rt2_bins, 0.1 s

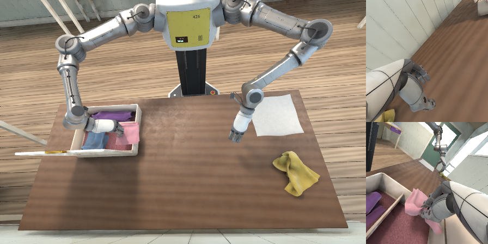R 598 -407 124, 0 16 -99, 0 99 16, 0, tips 17 41 136, 25 57 136, 7 56 137, -11 52 132. L 626 208 103, 0 0 -100, -91 42 0, 53, tips 13 -17 134, 25 -85 135, 6 -86 136, -11 -86 132. Base. Camera 993 12 999, -44 -7 -89, 1 100 -9

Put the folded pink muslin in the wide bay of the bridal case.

0 128 123 123 131 128 128 255 128 128 128 128 128 128 128 128 128 128 128 128 128 128 128 128 128 128 125 128 128 128 128 128 128 128 128 128 128 128 128 128 128 128
